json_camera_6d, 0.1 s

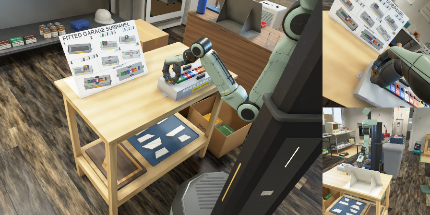R 50 -142 1270, -11 76 65, -65 -54 53, 20, tips 20 36 148, 31 74 150, 8 75 150, -13 51 67. Base. Camera 797, 10 -76 -64
{"arm": {"position": [0.050, -0.142, 1.270], "rotation": [-0.748, 0.366, -0.554, -0.654, -0.544, 0.526], "gripper": 0.020, "thumb": [0.020, 0.036, 0.148], "index": [0.031, 0.074, 0.150], "middle": [0.008, 0.075, 0.150], "ring": [-0.013, 0.051, 0.067]}, "base": [0.000, 0.000, 0.000]}

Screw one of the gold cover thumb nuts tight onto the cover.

{"arm": {"position": [0.047, -0.146, 1.272], "rotation": [-0.748, 0.366, -0.554, -0.655, -0.543, 0.526], "gripper": 0.020, "thumb": [0.020, 0.036, 0.148], "index": [0.031, 0.075, 0.150], "middle": [0.008, 0.075, 0.149], "ring": [-0.013, 0.051, 0.067]}, "base": [0.000, 0.000, 0.000]}
